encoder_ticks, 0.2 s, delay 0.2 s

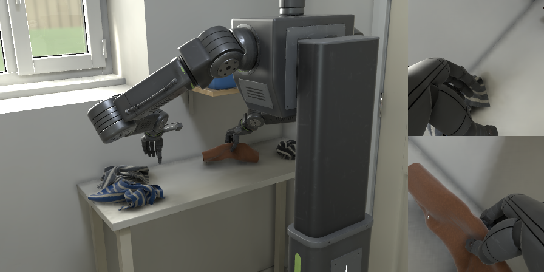R joints 29 35 -54 88 9 -46 52, 567 -172 864, 16 2 -99, 98 9 16, 0, tips 13 38 102, 17 49 105, 3 47 104, -11 44 102, -23 45 92. L joints 39 52 -67 107 28 -47 51, 510 180 922, 5 -8 -100, -97 25 -7, 49, tips 12 -8 104, 18 -71 105, 3 -70 105, -10 -71 102, -23 -73 92. Torso joints 853. Base. Camera -798 792 1420, 82 -50 -29, -53 -85 -3
2377,2447,1430,3046,2152,1526,2639,0,13,38,102,17,49,105,3,47,104,-11,44,102,-23,45,92,2492,2642,1287,3260,2367,1509,2626,49,12,-8,104,18,-71,105,3,-70,105,-10,-71,102,-23,-73,92,853,0,0,2048

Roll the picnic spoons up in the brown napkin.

2386,2487,1436,3003,2199,1601,2602,0,15,51,96,17,38,101,3,43,103,-11,43,102,-23,46,92,2492,2642,1287,3260,2366,1509,2626,50,12,-9,104,18,-70,105,3,-70,105,-10,-70,102,-23,-72,92,853,0,0,2048
